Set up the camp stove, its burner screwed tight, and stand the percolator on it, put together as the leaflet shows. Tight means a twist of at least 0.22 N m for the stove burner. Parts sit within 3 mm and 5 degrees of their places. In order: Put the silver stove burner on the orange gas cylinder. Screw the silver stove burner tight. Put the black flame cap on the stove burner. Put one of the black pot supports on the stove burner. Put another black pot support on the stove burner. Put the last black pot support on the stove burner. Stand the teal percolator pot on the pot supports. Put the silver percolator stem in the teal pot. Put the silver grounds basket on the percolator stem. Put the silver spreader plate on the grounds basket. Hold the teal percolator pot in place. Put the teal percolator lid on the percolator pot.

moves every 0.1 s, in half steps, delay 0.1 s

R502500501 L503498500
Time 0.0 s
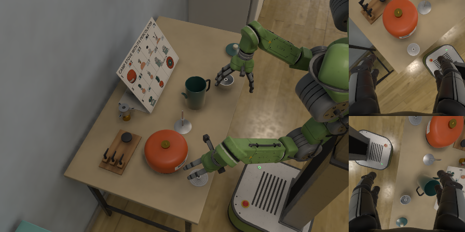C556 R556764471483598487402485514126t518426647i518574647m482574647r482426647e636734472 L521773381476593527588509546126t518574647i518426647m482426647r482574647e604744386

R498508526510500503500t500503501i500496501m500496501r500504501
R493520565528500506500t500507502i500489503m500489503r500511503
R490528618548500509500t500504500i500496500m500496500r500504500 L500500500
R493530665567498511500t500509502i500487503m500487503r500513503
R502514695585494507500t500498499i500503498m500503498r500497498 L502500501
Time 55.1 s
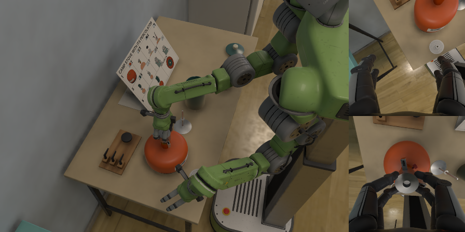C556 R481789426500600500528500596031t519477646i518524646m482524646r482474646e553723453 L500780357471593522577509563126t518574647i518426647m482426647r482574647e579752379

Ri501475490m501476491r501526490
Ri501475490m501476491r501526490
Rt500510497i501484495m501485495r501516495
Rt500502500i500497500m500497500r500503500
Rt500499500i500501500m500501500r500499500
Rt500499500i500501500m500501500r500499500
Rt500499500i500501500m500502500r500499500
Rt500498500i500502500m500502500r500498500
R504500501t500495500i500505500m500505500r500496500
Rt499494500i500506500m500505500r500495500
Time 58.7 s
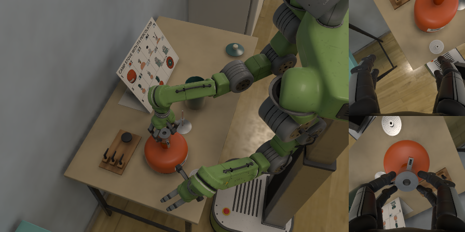C556 R481789426500600500412500453040t519472647i518529646m482528647r482472647e553731453 L500780357471593522577509563126t518574647i518426647m482426647r482574647e579752379

R502500501500594500500t500501500i500495500m500495500r500505500
R502500501500604500500t500505498i500494498m500493498r500507498e502492501
R503500500499606502500t500517494i500478492m500478492r500522492
R503500500499608502500t500527489i500464483m500465483r500536483
R502498501500608500500t500528488i500461481m500462481r500539480
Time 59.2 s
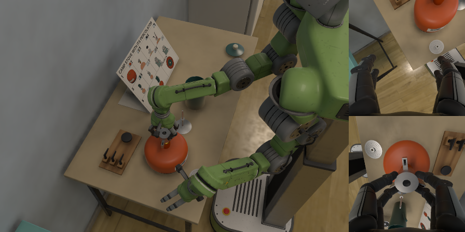C556 R481789426500600500409500542033t519476646i518525646m482523646r482476646e554728454 L500780357471593522577509563126t518574647i518426647m482426647r482574647e579752379

R500498500500606500500m500464482r500538482
R500496500499606502500t499525490i500464484m500466484r500536483
R500496500499606502500t498524491i500466485m500467485r500535485
R500496500500604500500t498523491i500467485m500468485r500533485
R500496500500590500500t499522491i500468486m500469486r500532486e498490499
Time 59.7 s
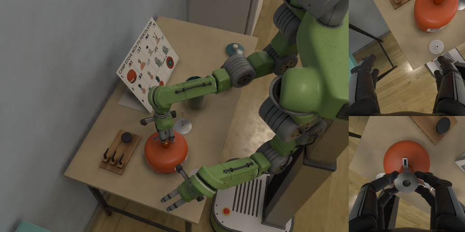C556 R482789426500600500485500599032t519476646i518524645m482523645r482476646e553723453 L500780357471593522577509563126t518574647i518426647m482426647r482574647e579752379

R500496500499568502500t499521492i500469487m500470487
R500496500499538502500m500471487r500531487
hold
Rt499520492i500470488m500472488r500530487
hold
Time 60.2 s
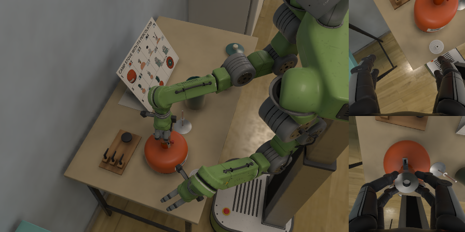C556 R482789426500600500517500599033t520476646i518525646m482523646r482476646e554722453 L500780357471593522577509563126t518574647i518426647m482426647r482574647e579752379

Rt499515495i500477492m500478492r500523492
Rt500505499i500492498m500492498r500508498
Rt500499500i500501500m500501500r500499500
Rt500499500r500499500
Rt500498500i500501500m500501500r500499500
R499498502500500500500t500498500i500501500m500501500r500498500
Rt500496500i500503500m500503500r500497500
R502498501t500497500r500497500
Rt500499500
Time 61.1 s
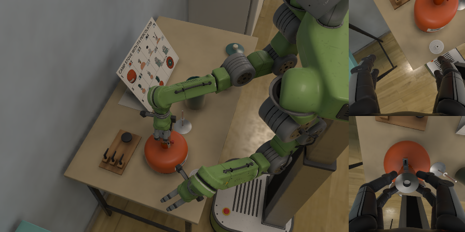C556 R481789426500600500518500598042t520471646i518529646m482528646r482472646e553722453 L500780357471593522577509563126t518574647i518426647m482426647r482574647e579752379

hold
R503498502500496500500m500501499
R502492501500476500500i500499500
R502488501499452502500m500500499
R502490501499426502500t499499500i500501500m500501501
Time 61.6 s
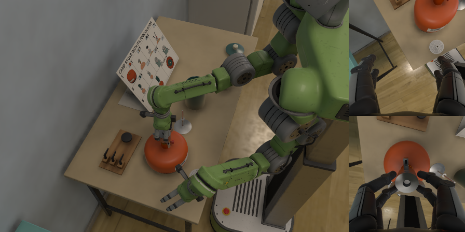C556 R481788426500600500506500600043t520471646i518530646m482529645r482470646e553722453 L500780357471593522577509563126t518574647i518426647m482426647r482574647e579752379

R503496502502404501500i500501500m500501501
R502498501502392501500t499498500m500502501r500499500
R502500501500390500500i500501500e497522500 Le500498500
R502498501500392500500r500499500
R502498501500392500500
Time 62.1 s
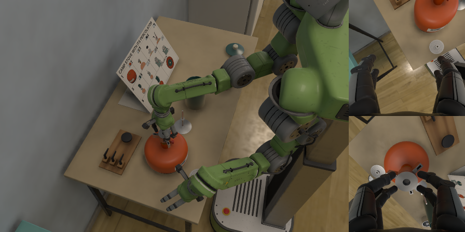C556 R481788426500600500424500566046t519469646i518531646m482531646r482470646e553727454 L500780357471593522577509563126t518574647i518426647m482426647r482574647e579752379

R502498501500390500500
R503500502502390501500
R503500502502392501500
R504500501500392500500
R502498501500390500500
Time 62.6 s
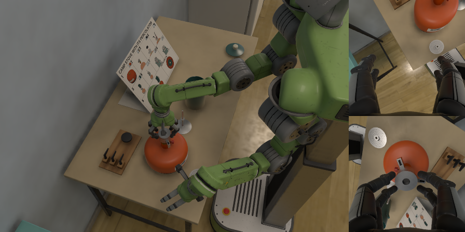C556 R481787426499600500404499471046t519469646i518531646m482531646r482469646e553730454 L500780357471593522577509563126t518574647i518426647m482426647r482574647e579752379

R502498501500500500500
hold
hold
hold
hold
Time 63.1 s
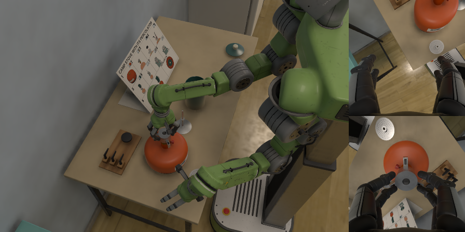C556 R481787426500600500408500462046t519469646i518531646m482531646r482469646e553730453 L500780357471593522577509563126t518574647i518426647m482426647r482574647e579752379

L499498502t500499500i500501500m500501500r500499500
L478496496498492503500t500497501i500504502m500504502r500496502
R503500502 L456494492494484505500t500491503i500513504m500513504r500487504
L439492491490478510500t500496500i500504500m500504500r500496500
R502502501 L430488492488472513500t500498499i500504498m500504498r500496498
L432484496486466515500t500500498i500498497m500498497r500502497
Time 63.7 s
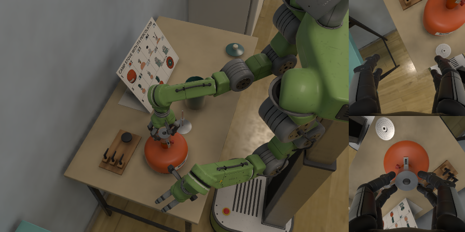C556 R481787426500600500408500462046t519469646i518531646m482531646r482469646e553730454 L491780355466593515571514569117t518567649i518435649m482435649r482565649e575754376

L442480501484462515500t500496499i500502498m500502498r500498498
R504500501 L456478502482460517500t500491500i500504500m500504500r500496500
L469476504482462517500t500494500i500507500m500507500r500493500
L484472505484462518500t500491500
R502500501 L496470505484462518500t500492500i500507500m500507500r500493500
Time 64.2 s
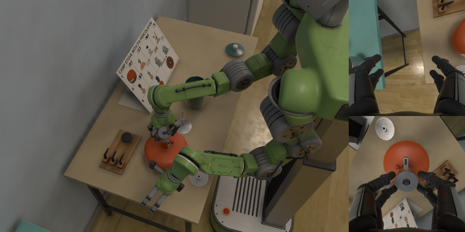C556 R481788426500600500408500462046t519469646i518531646m482531646r482469646e554730454 L476774354454587486538534586105t518560647i518439647m482439647r482561647e572756375

R502502501 L510470503484462515500t500493500i500510500m500510500r500490500
L520470500484462515500t500495500i500507500m500512500r500493500
R503500502 L530466500484462515500t500495500i500510500m500511500r500490500e517504498
L540466500484464515500t500494500m500506500e518502493
L544466498485466514500t500494500m500505500e517500491
